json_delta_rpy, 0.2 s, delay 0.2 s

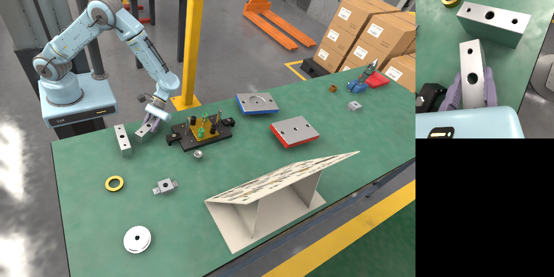R 472 269 41, 43 -67 -60, -85 -53 0, 36. Camera 1157 94 765, -54 39 -74, 46 88 13

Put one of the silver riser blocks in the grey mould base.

{"arm": {"position": {"x": 2.5, "y": 4.0, "z": 18.3}, "rotation": {"roll": 0.1, "pitch": 0.0, "yaw": 0.6}, "grip": 0.33}}
